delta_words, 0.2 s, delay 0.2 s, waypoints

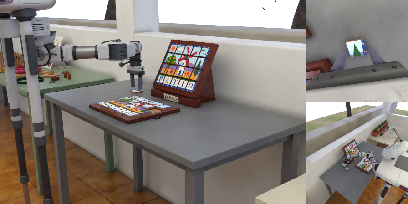R -108 475 2187, 0 100 0, -58 0 82, 65. Base. Camera 512, -1 25 97, 100 3 0

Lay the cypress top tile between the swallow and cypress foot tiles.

R near 1 tipaway 0 B500500500
